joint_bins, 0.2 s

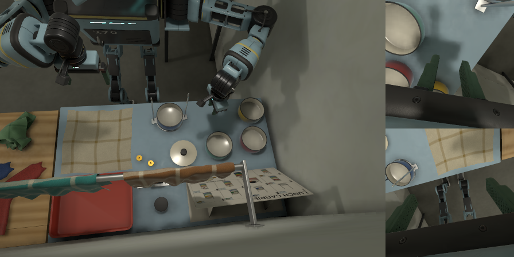R joints 131 17 -67 96 -72 115 -95, 429 -55 397, 0 0 -100, 0 -100 0, 110. L joints 134 76 -109 117 93 -86 -34, 422 395 170, -1 0 -100, -96 -28 1, 34. Torso joints 405. Base. Camera 872 187 1106, -35 11 -93, 6 99 10

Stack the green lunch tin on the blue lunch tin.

128 128 128 128 128 128 128 255 114 117 124 104 123 143 122 78 128 128 128 128
